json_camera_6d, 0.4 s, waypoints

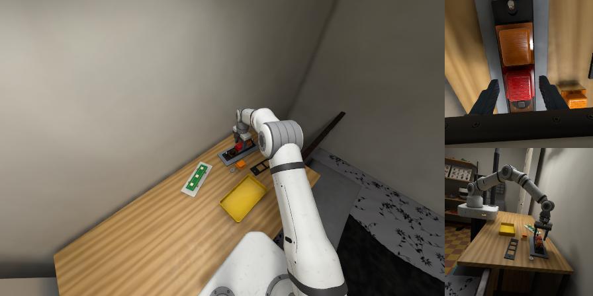R 110 -20 914, 0 65 76, 55 63 -55, 59. Base. Head 45 50. Camera 1633, 0 -64 -77
{"arm": {"position": [0.110, -0.020, 0.914], "rotation": [0.836, -0.419, 0.355, 0.549, 0.632, -0.547], "gripper": 0.059}, "base": [0.000, 0.000, 0.000], "head": [0.783, 0.871]}

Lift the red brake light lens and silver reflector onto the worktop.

{"arm": {"position": [0.111, -0.010, 0.926], "rotation": [0.836, -0.419, 0.354, 0.549, 0.633, -0.546], "gripper": 0.059}, "base": [0.000, 0.000, 0.000], "head": [0.782, 0.871]}
